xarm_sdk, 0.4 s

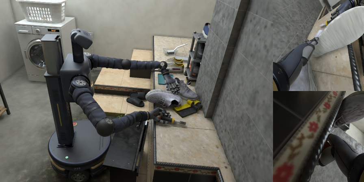R 645 -276 692, 90 -43 -11, 43 90 0, 57, tips 15 11 124, 24 83 125, 6 83 125, -10 40 66, -22 39 59. L 720 36 713, 6 -20 -98, -32 92 -21, 29, tips 56 -104 74, 27 -143 98, 4 -153 102, -18 -145 97, -40 -123 85. Base. Camera 270 -1307 1564, 12 84 -53, 99 -11 6
right.set_servo_cartesian([645.0, -276.0, 691.8, -177.9, 83.9, 156.5])
right.set_gripper_position(508)
right.move_thumb(14.8, 10.7, 124.2)
right.move_index(23.6, 83.1, 125.3)
right.move_middle(6.3, 83.1, 125.2)
right.move_ring(-10.0, 40.1, 66.4)
right.move_little(-21.7, 39.4, 59.4)
left.set_servo_cartesian([719.9, 35.8, 713.5, -168.0, -0.2, -161.1])
left.set_gripper_position(256)
left.move_thumb(56.2, -103.9, 74.2)
left.move_index(26.6, -142.6, 98.3)
left.move_middle(4.1, -153.1, 101.7)
left.move_ring(-17.9, -145.4, 97.0)
left.move_little(-39.7, -122.6, 85.1)
base.move(0.0, 0.0, 0.0)

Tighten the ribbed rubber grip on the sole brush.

right.set_servo_cartesian([646.3, -274.9, 691.5, -177.8, 83.9, 156.5])
right.set_gripper_position(368)
right.move_thumb(14.9, 18.5, 124.3)
right.move_index(23.6, 74.0, 125.3)
right.move_middle(6.3, 74.1, 125.3)
right.move_ring(-9.5, 40.1, 65.8)
right.move_little(-21.7, 39.3, 59.5)
left.set_servo_cartesian([719.8, 36.0, 711.2, -168.5, -0.1, -161.1])
left.set_gripper_position(248)
left.move_thumb(55.9, -104.0, 74.3)
left.move_index(27.5, -143.4, 95.6)
left.move_middle(4.1, -153.8, 101.9)
left.move_ring(-17.9, -145.3, 97.1)
left.move_little(-39.6, -122.3, 85.4)
base.move(0.1, 0.0, 0.0)
